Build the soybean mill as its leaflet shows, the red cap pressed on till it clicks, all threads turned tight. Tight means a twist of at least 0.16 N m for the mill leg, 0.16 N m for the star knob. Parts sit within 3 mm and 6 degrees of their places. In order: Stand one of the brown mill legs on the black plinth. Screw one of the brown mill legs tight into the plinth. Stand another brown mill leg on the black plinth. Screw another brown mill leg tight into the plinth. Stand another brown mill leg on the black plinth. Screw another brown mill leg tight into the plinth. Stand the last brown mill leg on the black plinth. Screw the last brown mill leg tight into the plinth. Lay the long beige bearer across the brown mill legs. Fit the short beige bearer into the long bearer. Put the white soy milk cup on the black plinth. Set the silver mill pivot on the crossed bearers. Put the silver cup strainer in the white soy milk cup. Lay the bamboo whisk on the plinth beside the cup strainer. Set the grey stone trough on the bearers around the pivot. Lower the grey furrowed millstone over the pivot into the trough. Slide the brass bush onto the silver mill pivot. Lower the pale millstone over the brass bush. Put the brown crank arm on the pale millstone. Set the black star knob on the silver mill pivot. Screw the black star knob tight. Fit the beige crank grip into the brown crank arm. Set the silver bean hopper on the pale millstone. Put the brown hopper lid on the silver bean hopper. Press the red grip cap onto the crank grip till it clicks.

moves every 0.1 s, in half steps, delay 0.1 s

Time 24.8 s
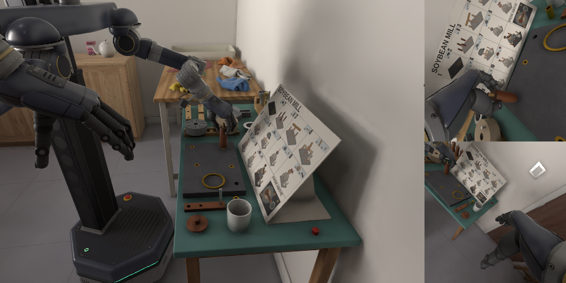C531 R452552328500600500594500534096t515488623i521606624m504606625r487607622l472604602e381550349 L510614462514596522411503546023t515472624i524434625m506434625r490457556l478458551e479575541

L497502503500570500500e484484568
L496504506501590502500
L496504506499592503500
L496504506498584501500e487464554
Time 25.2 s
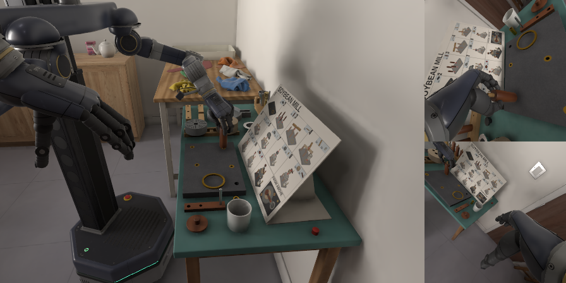C531 R452552328500600500594500534096t515488623i521606624m504606625r487607622l472604602e381550349 L510614462524596513448501586023t515472624i524434625m506434625r490457556l478458551e476572554

L498504505498578501500
L498502505498576501500
L500502504498574501500
L501504506498576501500
